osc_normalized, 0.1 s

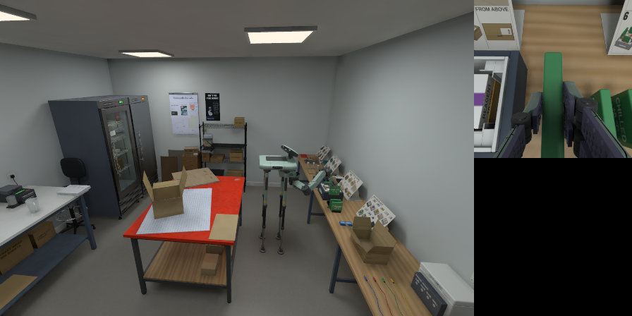R 694 -146 1058, 58 -1 -81, -2 -100 0, 22. Base. Camera -295 -2616 2255, -8 94 -33, 100 8 0

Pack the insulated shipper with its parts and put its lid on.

[0.033, 0.133, 0.044, 0.003, -0.004, 0.000, 0.84, 0.000, 0.000, 0.000]
